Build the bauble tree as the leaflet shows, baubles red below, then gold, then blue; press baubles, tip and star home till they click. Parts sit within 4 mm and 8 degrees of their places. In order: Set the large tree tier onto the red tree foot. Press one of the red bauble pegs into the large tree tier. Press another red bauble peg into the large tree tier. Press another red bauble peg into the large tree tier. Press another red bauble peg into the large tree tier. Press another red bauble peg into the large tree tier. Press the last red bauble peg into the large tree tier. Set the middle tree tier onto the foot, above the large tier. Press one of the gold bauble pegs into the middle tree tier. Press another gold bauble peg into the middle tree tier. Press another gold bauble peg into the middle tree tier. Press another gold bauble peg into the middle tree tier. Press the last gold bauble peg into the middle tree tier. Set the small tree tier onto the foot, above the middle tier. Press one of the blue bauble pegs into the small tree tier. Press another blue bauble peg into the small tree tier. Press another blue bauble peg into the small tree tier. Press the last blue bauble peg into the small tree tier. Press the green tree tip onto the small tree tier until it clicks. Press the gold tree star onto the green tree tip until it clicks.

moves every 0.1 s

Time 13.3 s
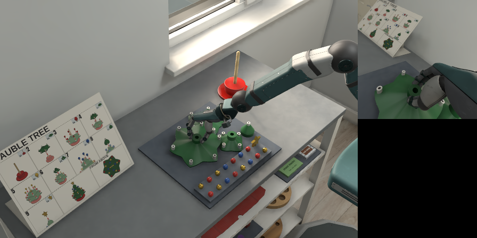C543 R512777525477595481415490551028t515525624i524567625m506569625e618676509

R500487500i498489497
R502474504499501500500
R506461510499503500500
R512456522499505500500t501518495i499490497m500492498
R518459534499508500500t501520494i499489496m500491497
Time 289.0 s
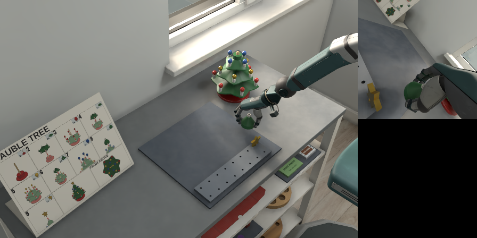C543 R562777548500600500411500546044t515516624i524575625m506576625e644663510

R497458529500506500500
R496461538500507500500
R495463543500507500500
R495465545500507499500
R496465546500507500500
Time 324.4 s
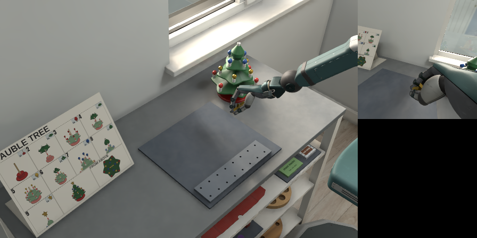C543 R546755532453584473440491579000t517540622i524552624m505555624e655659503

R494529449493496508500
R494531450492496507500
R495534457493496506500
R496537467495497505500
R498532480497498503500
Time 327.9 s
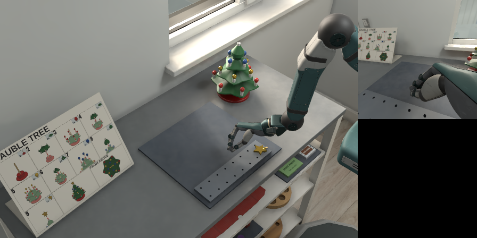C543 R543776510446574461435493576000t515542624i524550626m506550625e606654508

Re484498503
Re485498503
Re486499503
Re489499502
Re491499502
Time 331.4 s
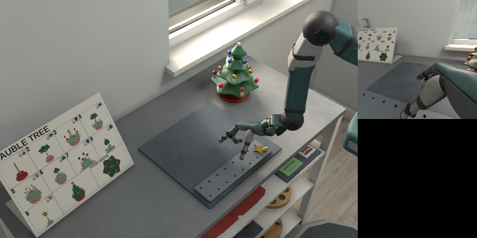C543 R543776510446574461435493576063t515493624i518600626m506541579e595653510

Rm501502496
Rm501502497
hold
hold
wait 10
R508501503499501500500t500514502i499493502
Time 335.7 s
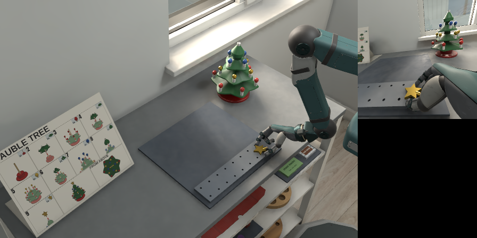C543 R574786520433567467455500589027t515518625i515575626m507544575e591672524

hold
Ri500494500
hold
Ri500494500
Ri500494500
Ri500494500
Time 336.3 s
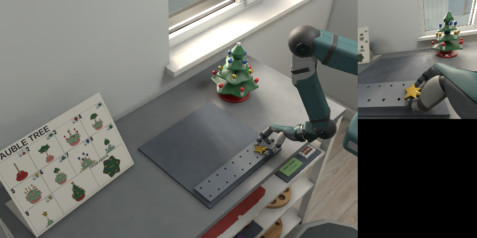C543 R574786520433567467455500589024t515518625i516569626m507544575e591672524

Ri500493500
Ri500493500
Ri500493500
Ri500492500
Ri501492499
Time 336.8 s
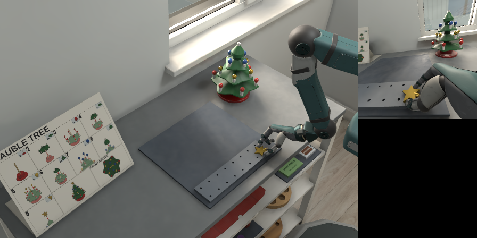C543 R574786520433567467455500590020t515517625i516561626m507544575e591672524

Ri501491499
Rt500505499i501495498m500500499
Rt501507499i501496498m500500497
hold
Rm500500497
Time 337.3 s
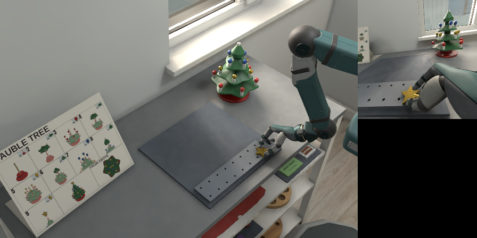C543 R574787520433567467455500589016t515518624i517555625m507544572e591672524

Rm500500497
Rm500500497
hold
R499499500501499498500
R499499500503497495500
R498499500504496493500
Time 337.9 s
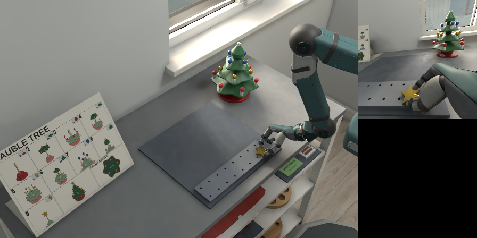C543 R574786520436569467454500589016t515518624i517555625m507544569e591670524

R498498501505495491500
R498498501505494491500
R499498500505494491500
R498499500506493492500
R498499500506493492500
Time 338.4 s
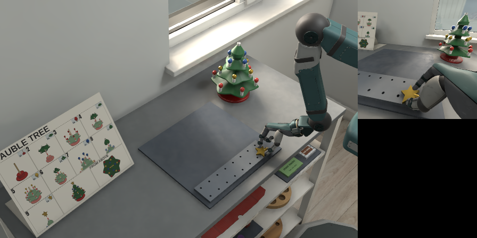C543 R573786520451581468445500583016t516519624i517556625m507544569e594661522

R498499500506493492500
R498499500506493492500
R499499500506492493500
R499499499506492493500
R498499499506492493500
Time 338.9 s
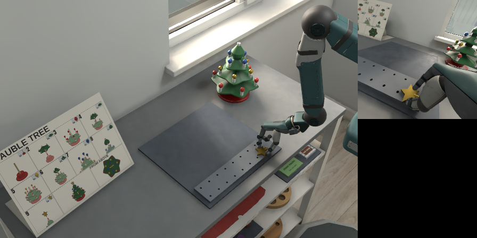C543 R573786520465589471435499576016t516519624i517556625m507544569e597654521

R498499499506492494500
R499499500506492494500
R499499500506491494500
R498499499506491495500
R498499499506491495500
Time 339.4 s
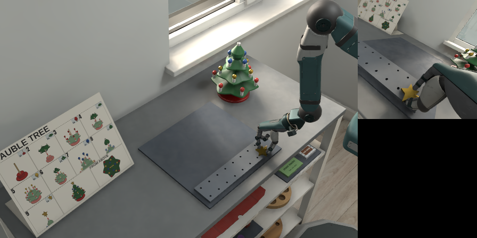C543 R573786520481595477423500563015t516519624i517556625m507544569e600649519

R499500499506491496500
R499500499506491496500
R499499499506491496500
R499499499506490496500
R499500499506490496500
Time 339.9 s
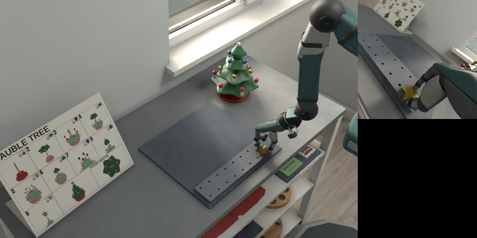C543 R573786520491598485413500549015t516519624i517556625m507544569e601647518

R499500499506490497500
R500500499506491497500
R500500499506490498500t499505499i500496499
R499500499506490498500
R499500499506490498500
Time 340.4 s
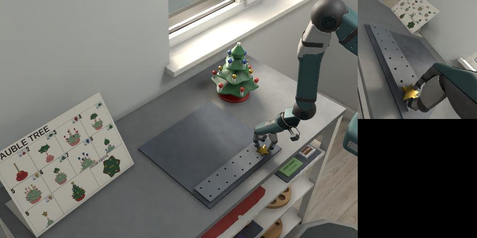C543 R573786520498600495406500533015t515520624i516556626m507544569e601645516

R500500499506490498500
R500500498506490498500
R500500498506490498500
R500500499506490499500
R500500499507490499500
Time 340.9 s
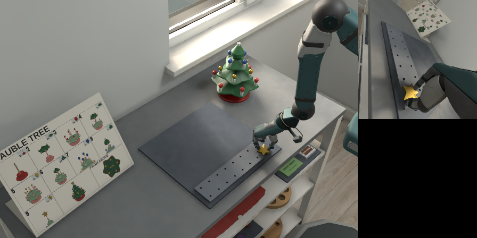C543 R573786520501600507401500516015t515520624i516556626m507544569e601645515

R500500499507490499500
R500501498506490500500
R500501498506491500500
R501501499507491500500
R501501499507490500500
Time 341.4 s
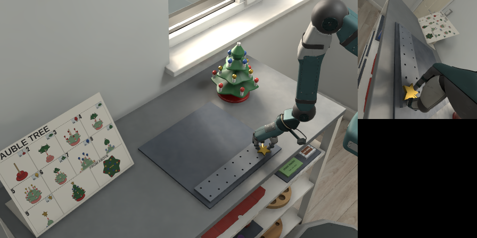C543 R572786520499598519400500499015t515520624i516556626m507544569e601645514

R501501498507490500500
R501501498507491500500
R501501499507491501500
R501501499507491501500
R501501499506492501500
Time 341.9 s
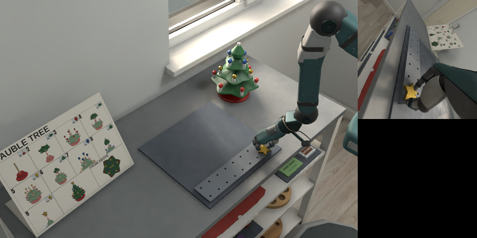C543 R572786519495595530401500483015t515520624i516556626m507544569e599647513

R501501499504495501500
R501501499502497501500
R500501500501499500500
hold
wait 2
Rt500508499i502490497
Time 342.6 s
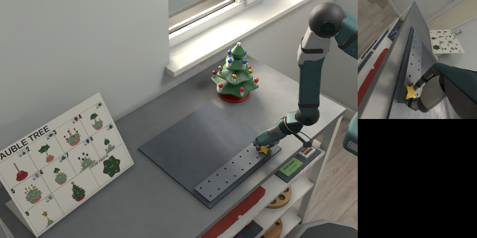C543 R573786519491593535403500476015t515520624i516556626m507544569e599647512

R500499500t501515498i503484494m500500498
R501493500t501519496i503481492m500500497
R501485500t501516497i502484494m500500497
R500476500t501510498i502490496m500500497
R499472500499502501500t501508499i502492497
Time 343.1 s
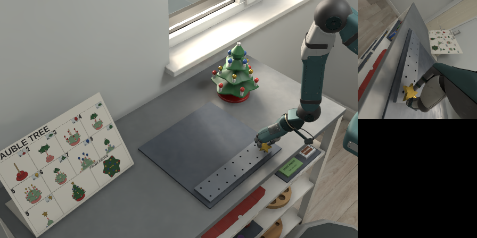C543 R573782519492593535403500477014t514520624i516555626m507544566e603641511

R497477500495506503500m500501498
R496487501492511506500m500501498
R494494501490513507500
R494498500489513508500
R495499500489513508500
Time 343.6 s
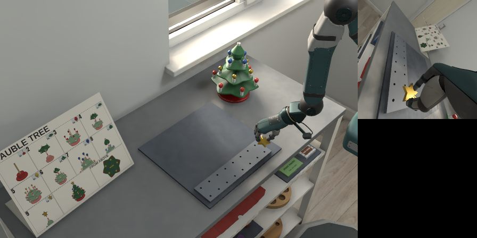C543 R570773519487596523401488495015t514519624i517555625m507545563e607637511

R496499500489513508500
R495500500489512508500
R495501500488512508500
R495501500488512509500
R495500500488512509500
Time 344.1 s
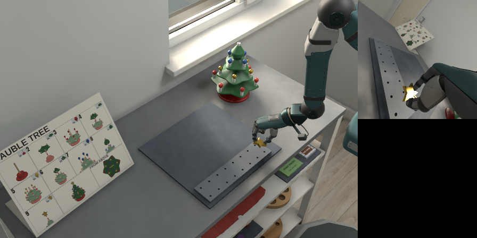C543 R567773518476597507405475521015t514519624i517555625m507545563e603641513

R495501500488511509500t502510499i500493498
R495501500488511509500
R495501500487511509500
R495501500487510509500t502508499i502491497
R496501500487510509500
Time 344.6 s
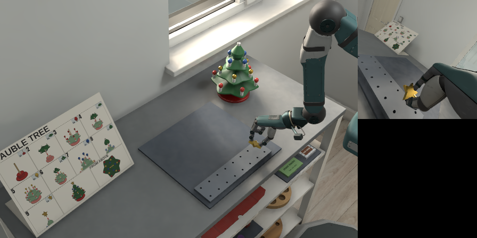C543 R564774517461592491416469545015t516521625i516556626m507545563e599648515

R496502500487510509500
R495502500487509509500
R495502500486509509500
R495502500486509509500
R496502500486508509500
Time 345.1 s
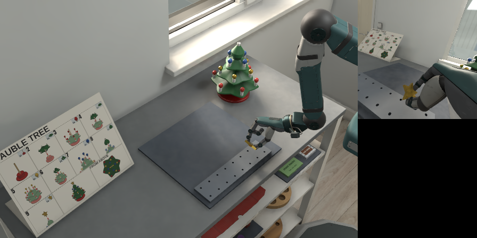C543 R561774517444580478431470566015t516520625i517556626m507545563e595655516

R496502500486508509500
R495502499486507510500
R495502499485507510500t500508498
R495503499485507510500
R495503500485506509500
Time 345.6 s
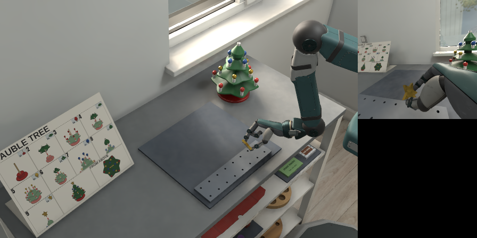C543 R558774516428562467445479581015t516520624i517556626m507545563e591665517

R495503500485506509500
R495503500485505510500
R495505499485505510500
R495507499485504509500
R496509499487503508500
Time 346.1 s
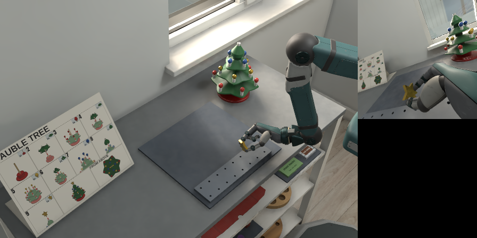C543 R555776515417541461454492589015t516520624i517556626m507545563e588675516

R497511500491502505500
R499512500495501503500
R500508500498501501500
hold
hold
R500500501500500500500
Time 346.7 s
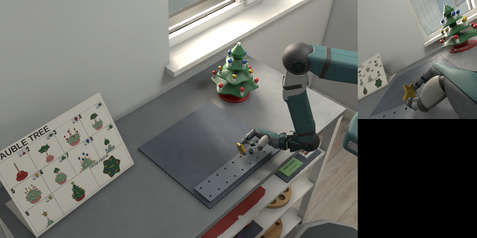C543 R553780515414530459457500590015t516520624i517556626m507545563e587682516

hold
R500500500
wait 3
R500501500499500502500
R501503499498501504500
R501504499497501504500
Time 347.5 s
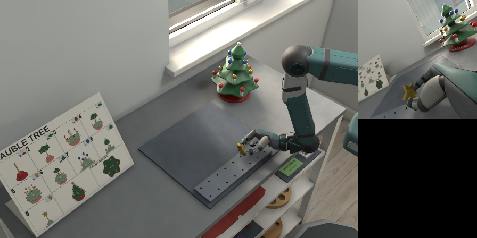C543 R553781515413526459458500591015t516520624i517556626m507545563e587685516

R501504499497501504500
hold
R500501500
R500503500
R500506500500500500500
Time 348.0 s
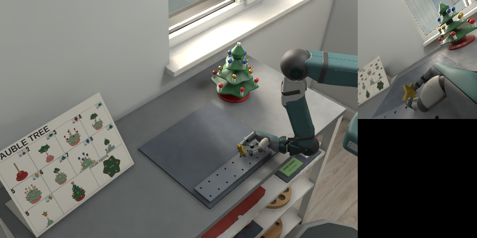C543 R554782514412523459458501591015t516520624i517556626m507545563e586688516

R500507500
R500506500
hold
hold
hold
R500501500
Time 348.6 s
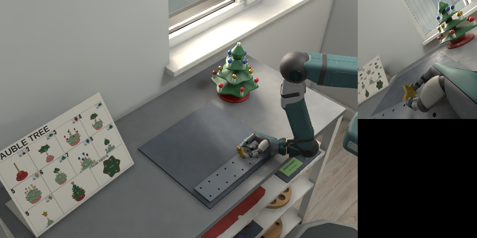C543 R553784514412523459458501591015t515520624i517556626m507545563e586691516

R500503500
hold
hold
hold
Rt500504500i500496499
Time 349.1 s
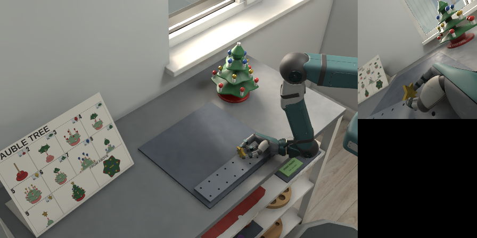C543 R553785514412523459458501591015t515520624i517556626m507545563e586691516

Rt501500500i500499500
Rt500498500i500502500
Rt500496500i500504500
Rt500490500i499516499m500500502
Rt500484500i499526499m500497504
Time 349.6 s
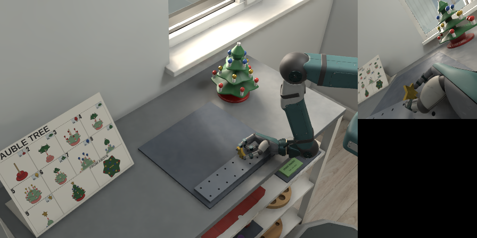C543 R553785514412523459458501591023t515515624i516562626m507545563e586691516

Rt500491500i499521499m500500505
Rt500499500i500511500m500500506
Rt500506500i500502500m499500506
Rm499500506
hold
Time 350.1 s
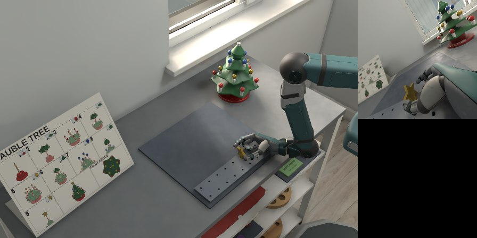C543 R553785514412523459458501591036t515511624i516582625m506544573e586691516

Rm500500502
Rt500501500
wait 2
R507499504500501500500
R514498508501503500500
R518493509503503498500
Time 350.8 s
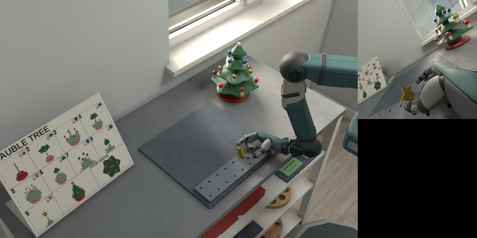C543 R557784516411524461460500592035t515512624i516582625m506543574e586692518

R516487508505502496500
R510480505508500493500
R503477503510498491500
R500478501511497490500
R499483499511496490500
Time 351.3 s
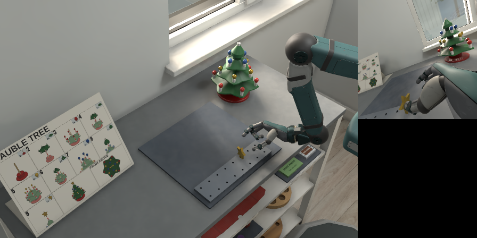C543 R561775519417542465458491590035t515512624i516582625m506543574e589677520

R499487498511495490500
R498489498511495490500
R498490498511494490500
R497491498511494490500
R497492497511494490500
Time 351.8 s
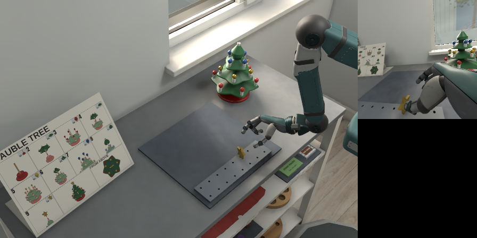C543 R560771518430563468447483583035t515512624i516582625m506543574e593660518

R497493497511493491500
R497493497510493491500
R497493498510493491500
R497494497510492490500
R497494497510492490500
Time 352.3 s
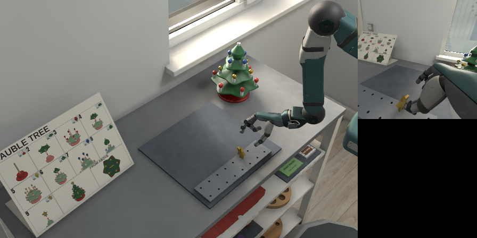C543 R559768517444578472435479573035t515512624i516582625m506543574e599648515

R497494497510492491500
R497495498510491491500
R497495498510491491500
R496495497509491492500
R497496497509491492500
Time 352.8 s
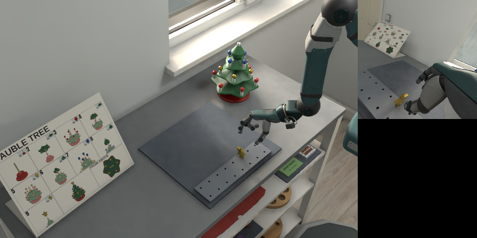C543 R558766516462591481420479556035t515512624i516582625m506543574e606638512

R497496497509490491500
R496496497509490491500
R496496497509490492500
R497496497509490492500
R497496497508490492500
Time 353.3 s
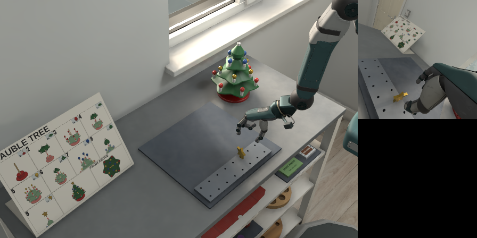C543 R557764515480597491408484537035t515512624i516582625m506543574e611632509

R497497497508489492500
R497497496508489492500
R497497496508489493500
R497497497508489493500
R498498497507489493500
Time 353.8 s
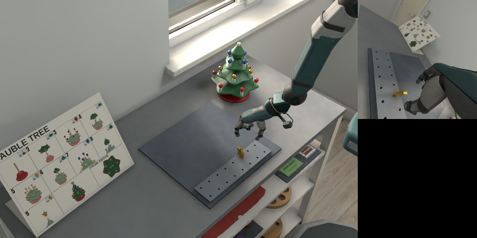C543 R556763513494600502401493516035t515512624i516582625m506543574e614629507

R497498497507489493500
R498498498505491494500
R498498498503494496500
hold
R500500499501499500500
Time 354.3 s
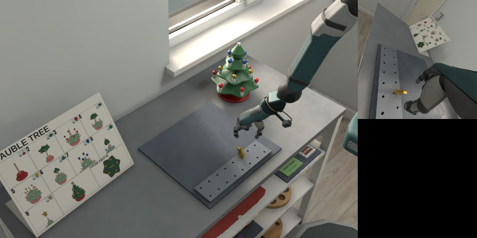C543 R556762513500600509400500504035t515512624i516582625m506543574e615627506

R501500500
R500500500500500500500
hold
R500500500
Rt500497501i500503501m500500505
Rt500490501i503511501m499505522
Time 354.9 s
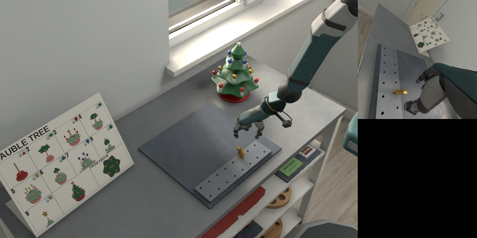C543 R556762513500600509400500504038t515510625i516584626m506543577e615627506

Rt500482500i505516500m499527543
Rt500480498i506520498m500552544
Rt500485498i506514498m501555528
Rm501534507
Rm501518500
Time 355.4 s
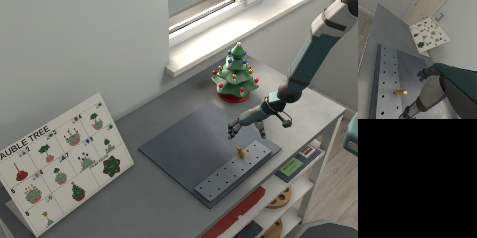C543 R556762513500600509400500504096t515488623i523606624m506599626e615627506

hold
Rt500505501i500495501m500493500
R499503499501498500500t500516501i500488501m500488500
R497507498503496500500t500516501i500487501m500488500
R494511496504493500500t500513500i500489500m500488500
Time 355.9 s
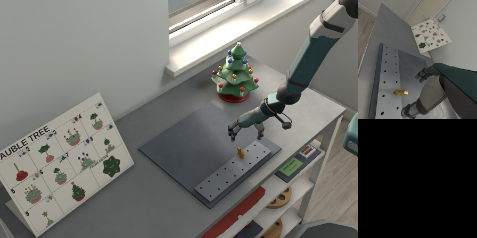C543 R555764512500599511400500501078t515501625i524594626m506594625e614628506

R493513495505491500500t500512500i500489500m500488500
R494512496505492500500t500513500i500489500m500488500
R496509497503495500500t500513500i500489500m500488500
R498504498502497501500t500510500i500489500m500489500
Rt500502500i500493500m500495500
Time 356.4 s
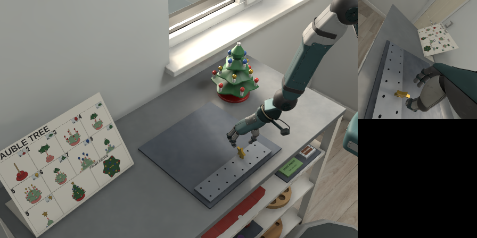C543 R552769511498598518401500490041t515519624i524576626m506574625e609633505

R501500500500500500500t500502500i500494500m500496500
R500500500t500503500i500496500
Rt500503499i500497499m500497499
Rt500502500i500499500m500499500
hold
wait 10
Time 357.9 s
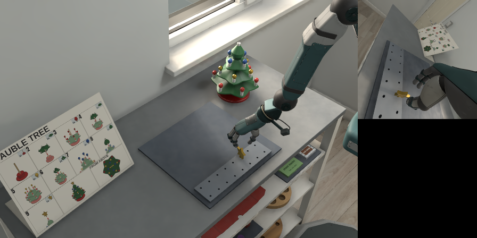C543 R552769511498598517400500490034t515522624i524572626m506571625e609633505

R500506500501499500500
R501513500501498500500
R500517500501498500500
R500518500
R500516500
